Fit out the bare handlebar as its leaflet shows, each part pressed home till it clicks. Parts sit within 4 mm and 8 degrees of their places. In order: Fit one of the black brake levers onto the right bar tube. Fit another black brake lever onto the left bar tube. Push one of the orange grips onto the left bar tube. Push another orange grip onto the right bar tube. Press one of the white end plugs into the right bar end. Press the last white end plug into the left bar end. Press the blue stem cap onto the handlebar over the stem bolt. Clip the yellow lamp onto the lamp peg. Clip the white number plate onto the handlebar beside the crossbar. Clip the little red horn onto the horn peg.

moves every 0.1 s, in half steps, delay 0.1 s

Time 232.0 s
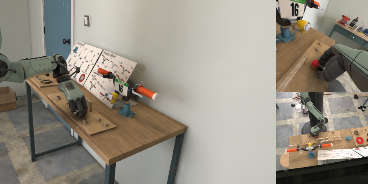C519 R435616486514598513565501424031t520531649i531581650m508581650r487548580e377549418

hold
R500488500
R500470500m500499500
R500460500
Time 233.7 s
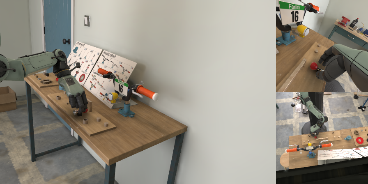C519 R435611486512598514566502425030t520531649i531581650m508580650r487548580e377549417

R500522500
R500512500
R500506500
Rm500501500
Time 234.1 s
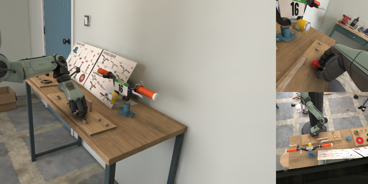C519 R435616486512598514566502425030t520531649i531581650m508580650r487548580e377549418

hold
hold
R500486500
R500468500m500501501
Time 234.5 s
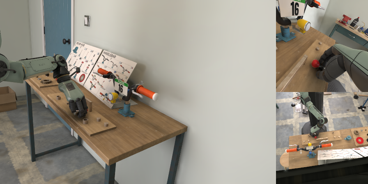C519 R435616486512598514566502425031t520531649i531581650m508581649r487548580e377549418

R500460500
R498462499
R500470500
R500480500m500499500
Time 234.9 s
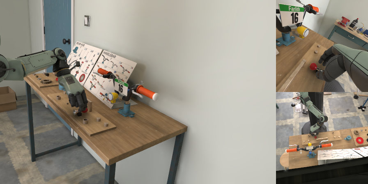C519 R435608486512598514566503425031t520531649i531581650m508581650r487548580e377549417

R500488500
R500494500
hold
hold
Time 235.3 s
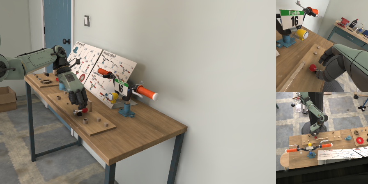C519 R435605486512598514566503425030t520531649i531581650m508581650r487548580e377549417

R503502503491500507500
R505506504483498517500
R504514506485498518500
R505522504489500513500
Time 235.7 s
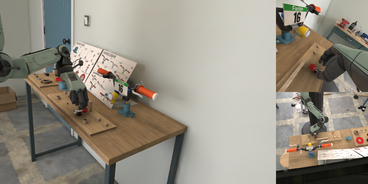C519 R435606486504600506566502425030t520531649i531581650m508581650r487548580e378549421

R502532501493500506500
R498536499
R498532499
R500524500500500500500
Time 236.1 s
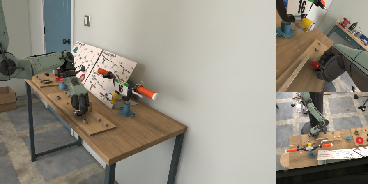C519 R435613487500600502566502425030t520531649i531581650m508581650r487548580e380549426

R502514501
R502506501
hold
hold
